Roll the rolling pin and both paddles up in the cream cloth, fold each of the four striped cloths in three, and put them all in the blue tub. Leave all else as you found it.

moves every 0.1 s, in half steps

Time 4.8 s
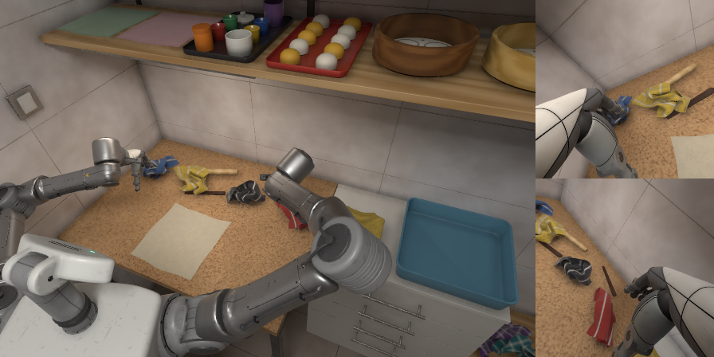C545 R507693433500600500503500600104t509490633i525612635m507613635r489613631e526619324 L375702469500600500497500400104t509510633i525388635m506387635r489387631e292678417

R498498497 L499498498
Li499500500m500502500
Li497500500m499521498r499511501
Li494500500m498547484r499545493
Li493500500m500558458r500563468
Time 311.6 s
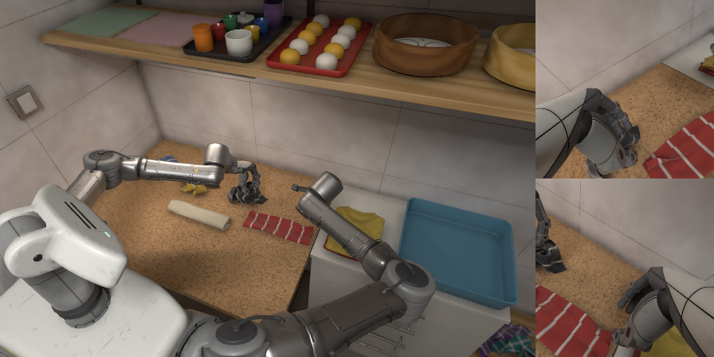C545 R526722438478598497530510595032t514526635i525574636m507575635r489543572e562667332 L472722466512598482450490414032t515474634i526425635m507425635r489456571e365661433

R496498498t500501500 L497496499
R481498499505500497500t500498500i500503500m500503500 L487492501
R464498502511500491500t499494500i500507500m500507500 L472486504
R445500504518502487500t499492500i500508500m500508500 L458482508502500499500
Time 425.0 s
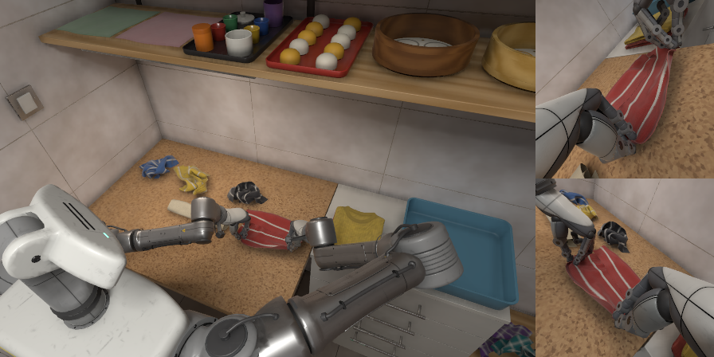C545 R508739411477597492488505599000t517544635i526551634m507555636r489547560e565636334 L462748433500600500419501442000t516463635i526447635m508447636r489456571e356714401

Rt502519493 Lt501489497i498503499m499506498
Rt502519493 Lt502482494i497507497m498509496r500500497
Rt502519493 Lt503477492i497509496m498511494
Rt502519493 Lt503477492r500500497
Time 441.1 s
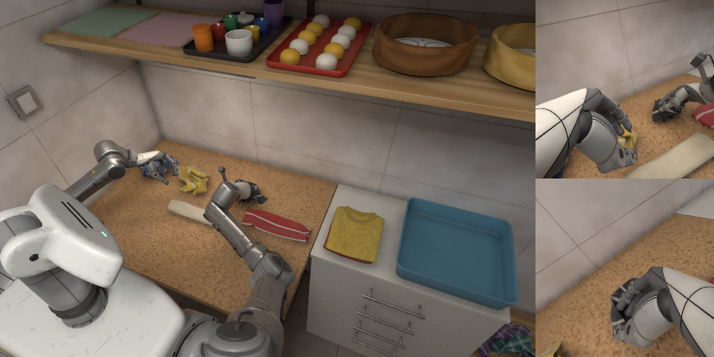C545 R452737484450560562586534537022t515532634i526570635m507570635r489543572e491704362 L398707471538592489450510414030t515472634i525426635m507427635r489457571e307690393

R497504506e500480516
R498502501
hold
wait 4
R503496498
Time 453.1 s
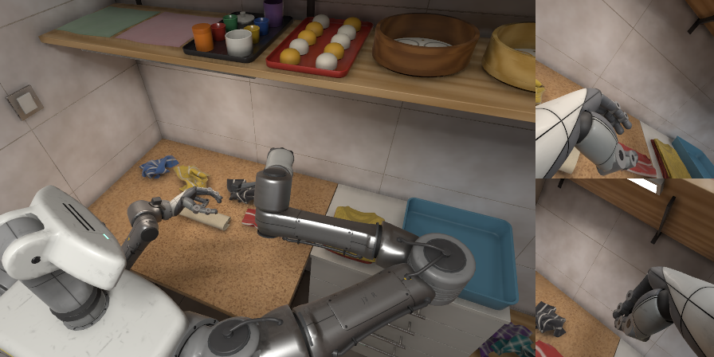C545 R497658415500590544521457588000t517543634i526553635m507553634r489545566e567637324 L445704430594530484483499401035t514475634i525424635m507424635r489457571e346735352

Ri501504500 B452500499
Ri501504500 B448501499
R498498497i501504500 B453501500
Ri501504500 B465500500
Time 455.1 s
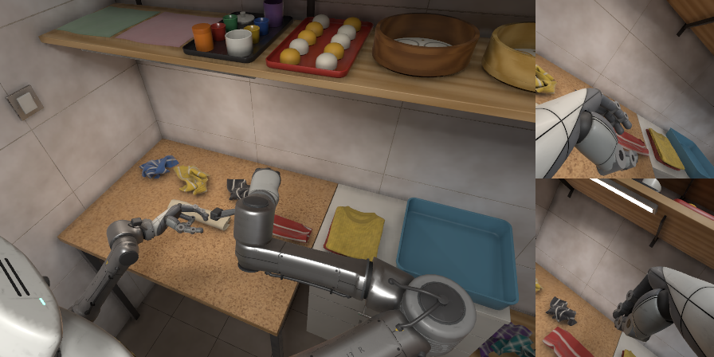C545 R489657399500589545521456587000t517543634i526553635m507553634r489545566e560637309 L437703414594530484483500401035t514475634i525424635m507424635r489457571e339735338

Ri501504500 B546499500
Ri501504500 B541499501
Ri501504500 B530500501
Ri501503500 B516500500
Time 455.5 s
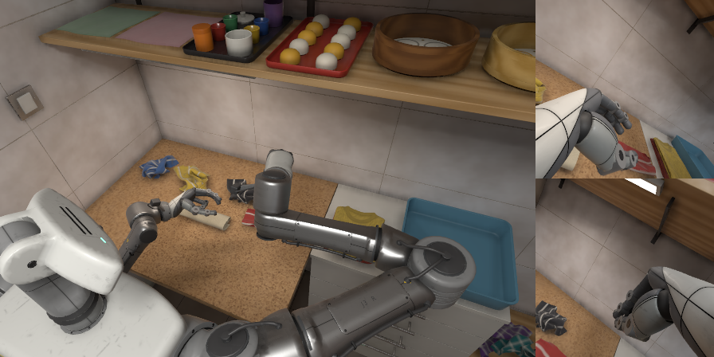C545 R497658416500590544521457588000t517543634i526553635m507553634r489545566e567637325 L445704431594530484483499401035t514475634i525424635m507424635r489457571e346735353

Ri501503500
hold
hold
Ri501504500
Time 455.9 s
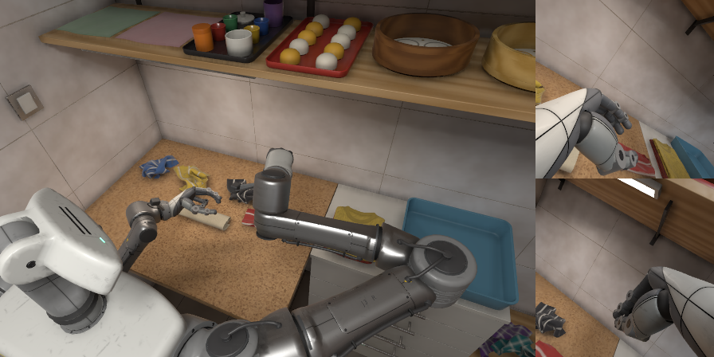C545 R497657415500589545521456587000t517543634i526553635m507553634r489545566e568637325 L445703430594530484483500401035t514475634i525424635m507424635r489457571e346735353

Ri501504500
Ri501504500
Ri501503500
Ri501503500
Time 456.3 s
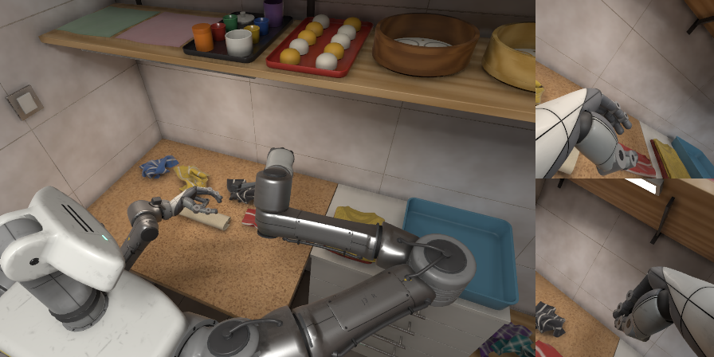C545 R497657416500590545521457588000t517543634i526553635m507553634r489545566e568637326 L445703431594530484483499401035t514475634i525424635m507424635r489457571e347735354

Ri501503500
hold
R500502500t500502499i502507502m499500500 L499500503501502502500t500497500i500502500m500502500
R503506498500500504500t499495500i502508501m500507501r500500502 L497498511503504505500t500495500
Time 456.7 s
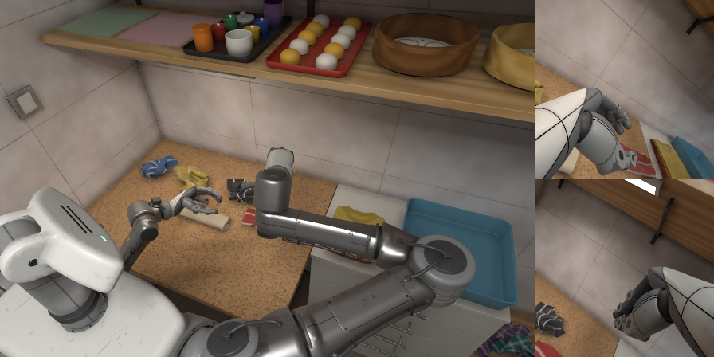C545 R497657416500589545521456587000t517543634i526554636m507553634r489545566e568637326 L445703431594530484483500401034t514474634i525424635m507424635r489457571e346735354

R505512497499500510500t497484500i502520501m500517501r500499504 L494498522505508509500t500499500i500501500m500501500
R510520497499498514500t497479500i501522500m500519500r500499505 L493500532508514514500m500501500
R511526496499498519500i501518499m500516500 L493500541511516519500t500501500i500501500
R514530497498500522500t499493500i499509499 L491502549513518523500
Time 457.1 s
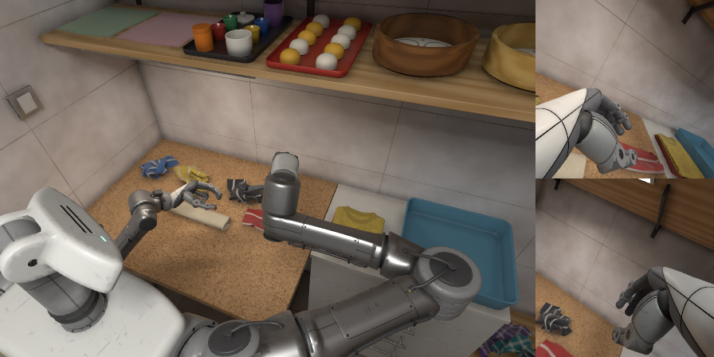C545 R499661415491589544525459588033t514525633i528576636m507573635r489543571e570641320 L444704437589540478474503403031t515473634i525426635m507426635r489457571e340729367

R515532494499500523500 L490502552515520522500
R515534494499500523500t500501500i498500499 L490504552515520522500
R515534494501500522500t500501500 L492504551517518522500
R515534494501500522500i499499499 L493506548517518522500
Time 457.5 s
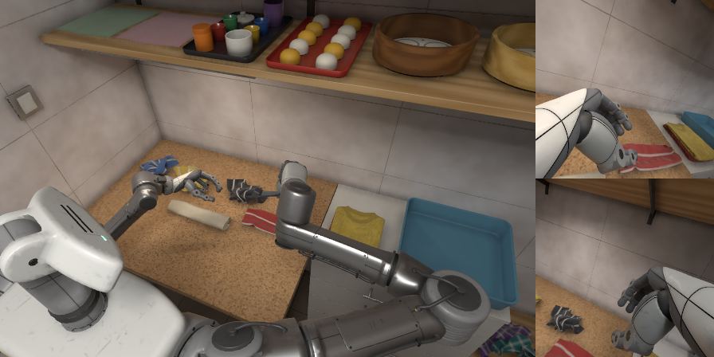C545 R501669415477587543531464588037t514524633i526578635m507576635r489543571e572648312 L442706448578556471460508409030t515473634i525427635m507426635r489457571e333718384

R513532495499498523500t500501501i500499500 L494508547516520521500
R510532494499498523500e504526463 L495508549518518520500
R509532495501500522500i500499500e504526466 L497508548518518520500
R509532495501500522500t500501500e499534470 L496508546520518519500
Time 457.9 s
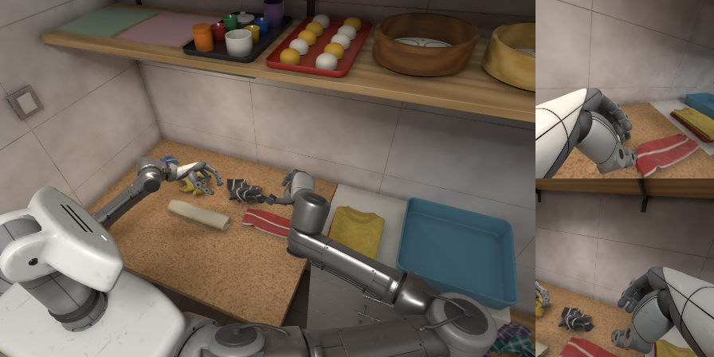C545 R503675414462582543536470588036t514524634i526577635m507576635r489543571e573654304 L441709458564570469447512416030t515473634i525427635m507426635r489457571e332707397

R507530496501500522500e499538470 L497510543519518517500
R505530497501500522500e497540474 L497510543519518517500
R505530497503500521500e495540475 L500510541519518517500
R502532496503502521500e493542479 L500510541518516515500
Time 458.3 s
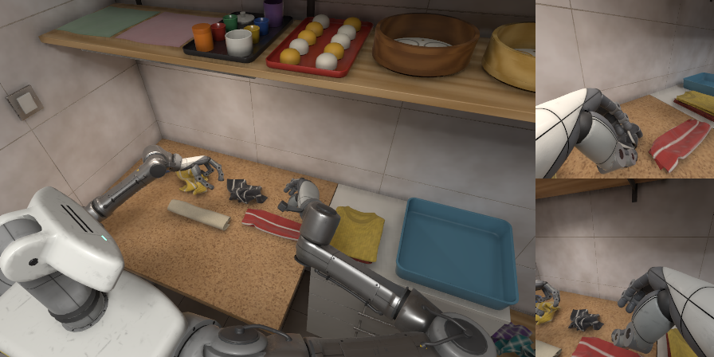C545 R504682414450575544540475588035t514525634i526576635m507576635r489543571e572662298 L440712468551581471434515426030t515473634i525427635m507426635r489457571e334699406

R502530495503502521500 L502514540520516514500
R500528496503502521500 L502514540521518513500
R500530496503502521500 L503516537523518512500
R500530496503504521500 L503518537523518512500
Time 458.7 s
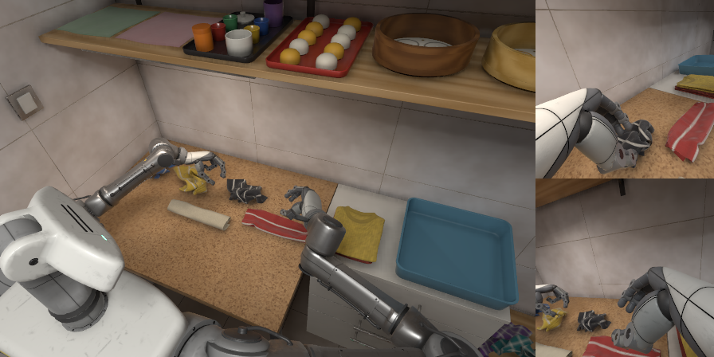C545 R504688414440565546545480587035t514525634i526576635m507576635r489543571e570671293 L440716477539589478424518438030t515473634i525427635m507426635r489457571e339694412

R499528494503506521500 L503520537525518511500
R498528492503506521500 L503520537526518509500
R498528492502506520500 L502522536527518508500
R497528490502506520500 L501522534527516508500
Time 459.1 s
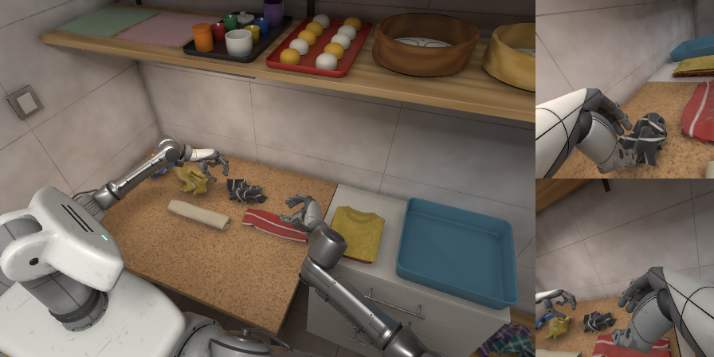C545 R504694412432555549551486585035t514525634i526576635m507576635r489543571e566682288 L441721485531595489415522452030t515473634i525427635m507426635r489457571e344691416

R497526490505508520500 L503524533527516508500
R497526490505508520500 L503526533528518505500
R497528490503510521500 L503528533528520505500
R495526491503510521500 L503528533530518504500
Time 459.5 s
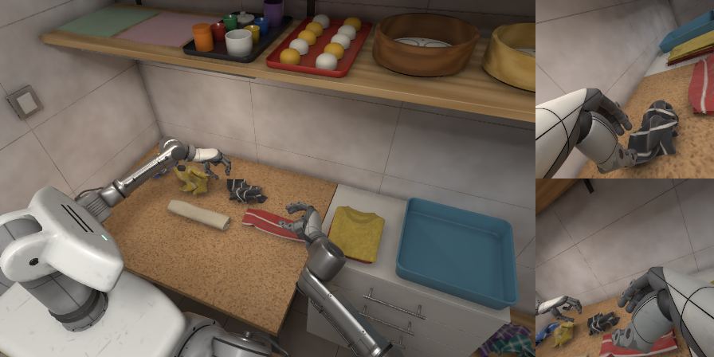C545 R503699411428544554557492582035t514525634i526576635m507576635r489543571e559694283 L441727493526596504409526469030t515473634i525427635m507426635r489457571e349690418

R494526490504510519500 L505528529530518504500
R494522490504508516500 L504526528527518503500
R495518491504508516500 L504522523524516502500
R496514493502506512500 L504518519521512500500
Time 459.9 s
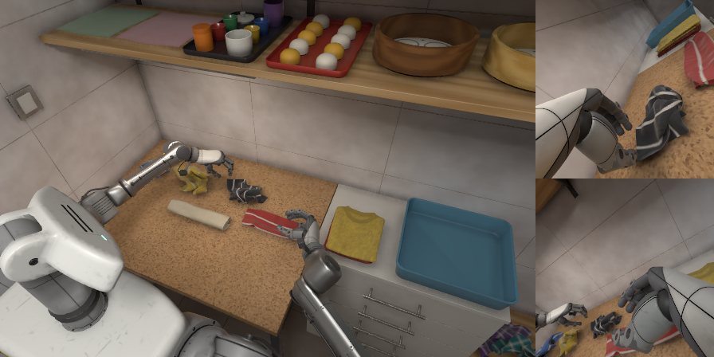C545 R502703410427533560563498578035t514525634i526576635m507576635r489543571e550706278 L442732500526595519405529486030t515473634i525427635m507426635r489457571e353691419

R499510494500506509500 L502514512513508499500
R497506495 L501506506507504501500
L500500500
R499498498
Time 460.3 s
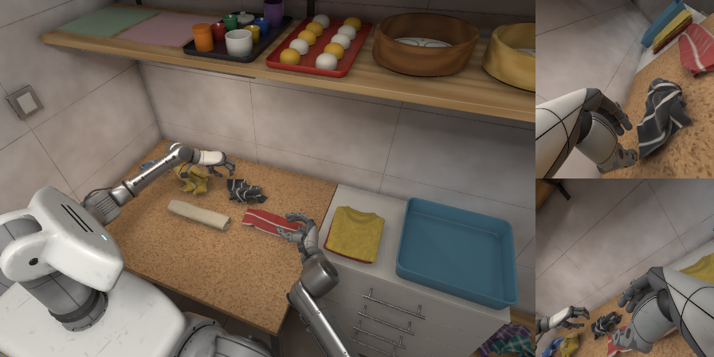C545 R502705409427530562565500576035t514525634i526576635m507576635r489543571e547709276 L443735502527593524405529492030t515473634i525427635m507426635r489457571e355691419

hold
hold
L499504498
L501510497
L502518496
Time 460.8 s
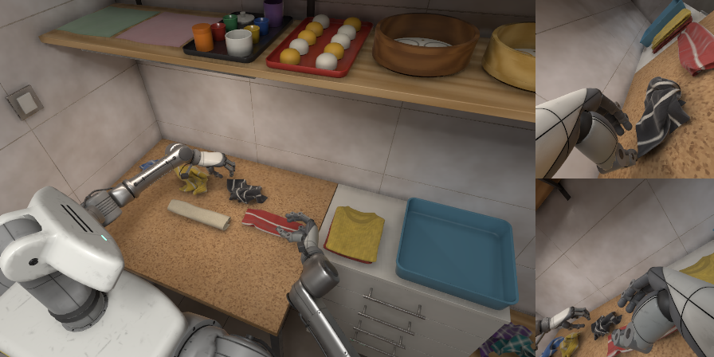C545 R502705409427530562565500576035t514525634i526576635m507576635r489543571e547709276 L443736502526593524405529492030t515473634i525427635m507426635r489457571e356692419

L502524496
L502528496
L503528498
L503528498
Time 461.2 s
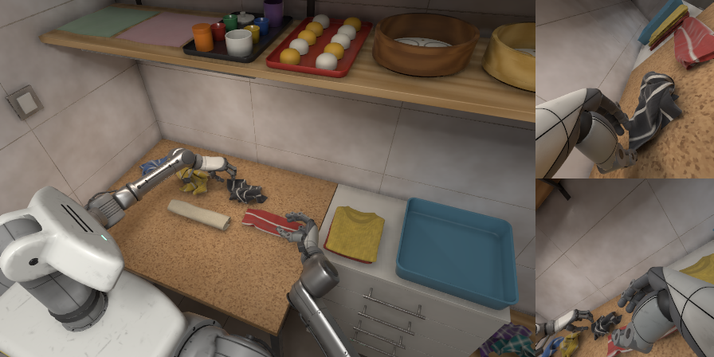C545 R502705409427530562565500576035t514525634i526576635m507576635r489543571e547709276 L444742502527593524405529492030t515473634i525427635m507426635r489457571e358694418

L503526498
L502520496
L501514497
hold
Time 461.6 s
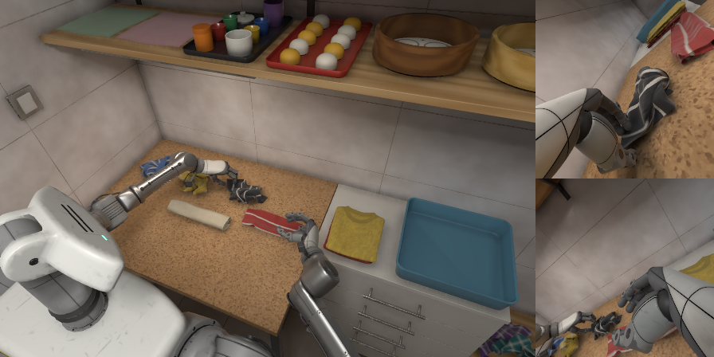C545 R502705409427530562565500576035t514525634i526576635m507576635r489543571e547709276 L444747502527593524405529491030t515473634i525427635m507426635r489457571e360695417

hold
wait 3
L503500498t500497500i500503500m500503500
L506500499t501495500i500505500m500505500
L508502498501500497500i500505500m500505500
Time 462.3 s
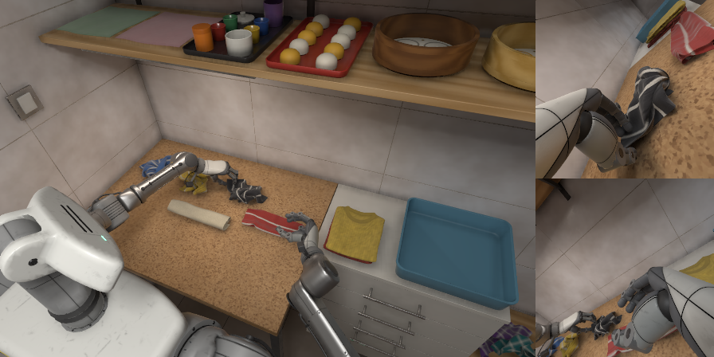C545 R502705409427530562565500576035t514525634i526576635m507576635r489543571e547709276 L445747502526593524405529492025t515471634i525429635m507429635r489457571e361695417

L509502500t501496500i500505500m500505500
L506502499t501496500i500505500m500505500
L509502500i500505500m500505500
L509504500t501496500i500505500m500505500
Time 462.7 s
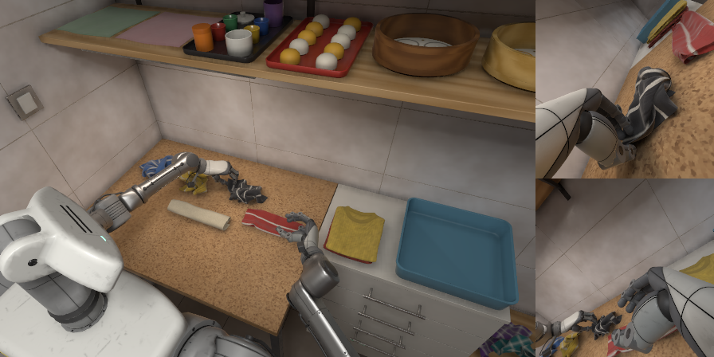C545 R502705409427530562565500576035t514525634i526576635m507576635r489543571e547709276 L447747502527593524405530492014t516466634i525436636m507436635r489457571e363695417

L509504500t501496500i500505500m500505500
L508504498t501496500i500506500m500505500
L510506497t501495500i500506500m500505500
Lt501495500i500506500m500505500
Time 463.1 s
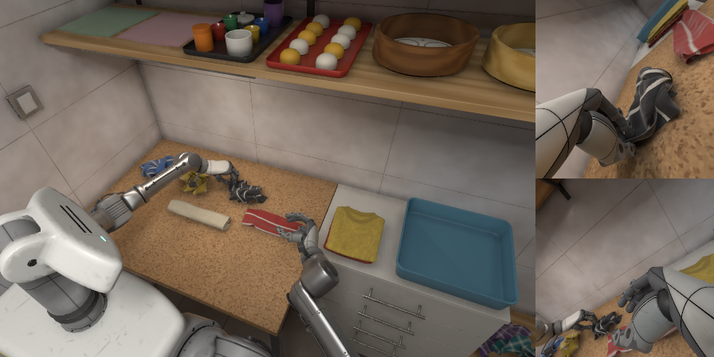C545 R502705409427530562565500576035t514525634i526576635m507576635r489543571e547709276 L448747502527593525405530492005t516464635i526443636m507442636r489457571e364695418

Lt501494500i500506499m500505500
L503506498t501493500i500505499m500506500
Lt501493500m500505500
Lt502491499
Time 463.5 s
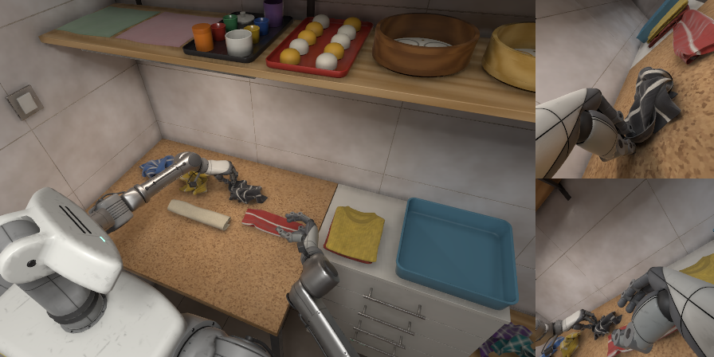C545 R502705409427530562565500576035t514525634i526576635m507576635r489543571e547709276 L448747502527593525405530492000t516462636i526447636m507447637r489457571e365695418

Lt502489499i499503499
Lt502489498m500504498
Lt502484495i498507498m499507496r500500498
Lt503477491i497510496m498510494r500500497
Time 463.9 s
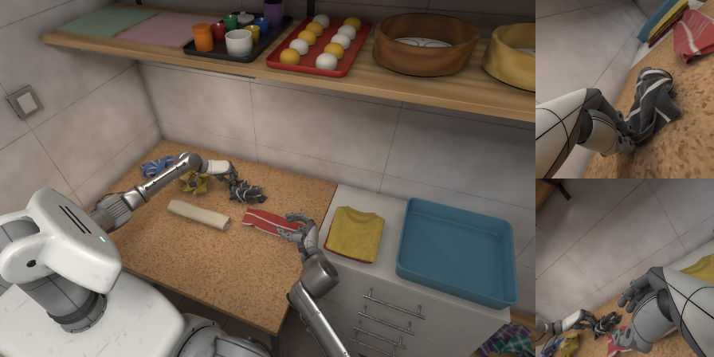C545 R502705409427530562565500576035t514525634i526576635m507576635r489543571e547709276 L448747503527593525405530491000t517460636i527447635m507447636r489456570e365695418

Lt503475491i496511496m498511494r500500497
Lt503475491r500500497
Lt503476491r500500497
Lt503475491r500500497
Lt503475491r500500497
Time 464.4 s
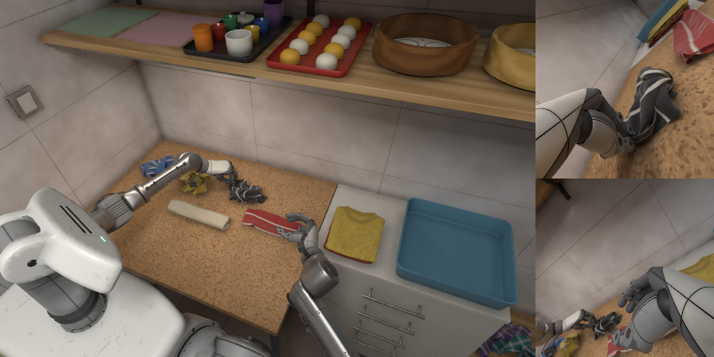C545 R502705409427530562565500576035t514525634i526576635m507576635r489543571e547709276 L449747503527593525405530492000t517460636i526448635m507448636r490456565e365695418

L502504496t503475491r500499497
Lt503475491r500499497
L502500496t503475491
L502496496t503475491r500499498
L501488497t503475491
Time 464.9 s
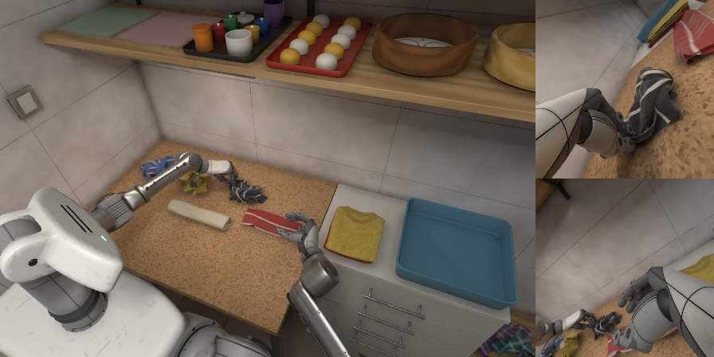C545 R502705409427530562565500576035t514525634i526576635m507576635r489543571e547709276 L449747503527593525405530492000t517460636i526448635m507448636r490455562e365695418

L499482498t503475491r499499499
L498474497t502481494i497507498m499507496r499498499
L499468494t502485495i498505498m499505497
L498462492t502485496r500499500
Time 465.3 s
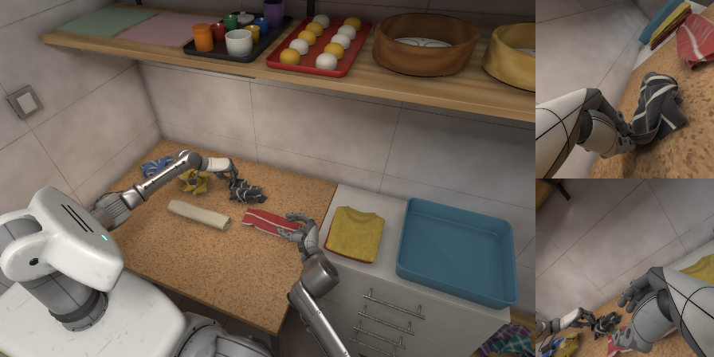C545 R502705409427530562565500576035t514525634i526576635m507576635r489543571e547709276 L449743502527593525405530492000t517459636i526447635m507448636r489453560e363694418

L499458489t502486496
L500458488t502486496r500501501
L499458489t502486496
L498462492t502486496
